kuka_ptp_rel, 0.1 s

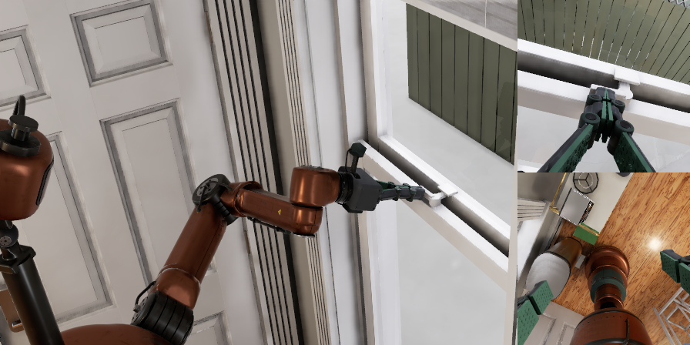R joints 129 50 -107 65 -48 98 -145, 557 -114 1460, 0 0 -100, 0 -100 0, 138. L joints 137 123 -113 130 47 -86 71, 464 658 1517, 65 65 -41, 71 -71 0, 0. Torso joints 555. Camera 765 -619 2385, -40 76 -51, 91 39 -13

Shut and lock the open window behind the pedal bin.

R: PTP_REL {A1 -0.02, A2 -0.24, A3 -0.01, A4 -0.22, A5 0.03, A6 0.04, A7 0.01}
L: PTP_REL {A1 -0.19, A2 -0.09, A3 -0.08, A4 -0.57, A5 -0.02, A6 0.52, A7 -0.18}
L: GRIP(0.4)
